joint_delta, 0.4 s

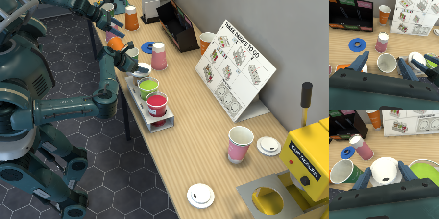R joints 79 -8 -92 83 -149 68 74, 506 209 1009, 69 37 -62, 47 -88 0, 76. L joints 66 103 -66 133 -119 46 45, 436 396 1091, 77 -1 -64, -1 -100 1, 84. Torso joints 435. Base. Camera 432 -986 1927, 11 70 -71, 99 -15 0

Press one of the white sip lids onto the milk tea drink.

R485499488492482488508500 L499498500497501500498500 B500500500
